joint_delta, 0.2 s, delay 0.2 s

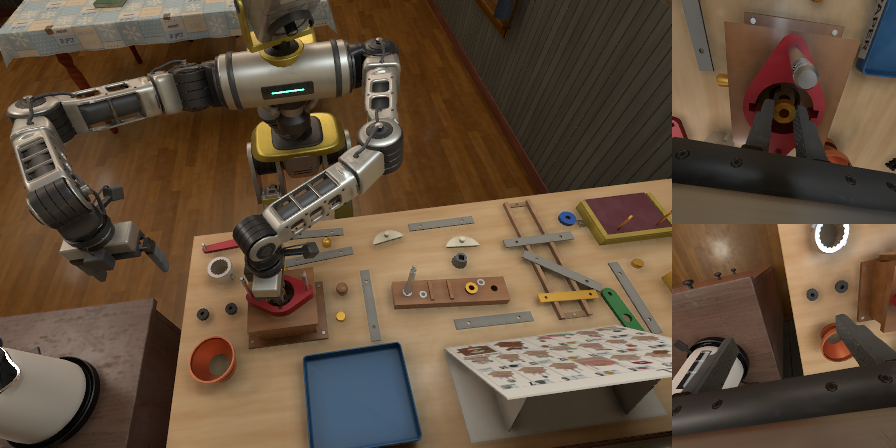R joints 113 62 -103 94 -79 97 -149, 451 -346 223, 0 0 -100, 0 100 0, 110. L joints 92 -8 -96 54 -85 87 144, 496 -82 124, 0 0 -100, 99 -14 0, 23. Torso joints 385. Base. Camera 838 21 827, -57 5 -82, 15 99 -4

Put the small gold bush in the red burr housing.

L489501493501494490500477 B500500500
